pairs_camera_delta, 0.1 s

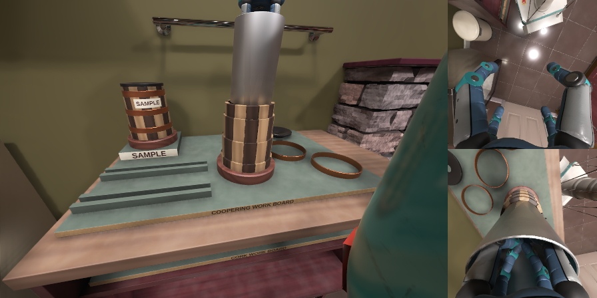R 64 -201 320, -5 90 43, -79 23 -57, 0, tips 0 -6 119, 9 0 120, 0 4 119, -6 0 120. L -420 57 -180, 0 90 45, 96 12 -25, 102, tips 0 58 123, 58 0 123, 0 -58 123, -58 0 123. Base. Head -46 26. Camera 255, 0 -90 -43

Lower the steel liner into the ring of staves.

R: position x=-5 y=+1 z=+1 rotation rx=+0.0 ry=+0.9 rz=-1.8 grip=+71 thumb thumb_x=+0 thumb_y=-37 thumb_z=+4 index index_x=+40 index_y=+0 index_z=+2 middle middle_x=+0 middle_y=+38 middle_z=-1 ring ring_x=-36 ring_y=+0 ring_z=-1 | L: position x=+0 y=+0 z=+0 grip=+1 thumb thumb_x=+0 thumb_y=+0 thumb_z=+0 index index_x=+0 index_y=+0 index_z=+1 middle middle_x=+0 middle_y=+0 middle_z=+1 ring ring_x=+0 ring_y=+0 ring_z=+1 | base forward=+0 left=+0 turn_left=+0.0
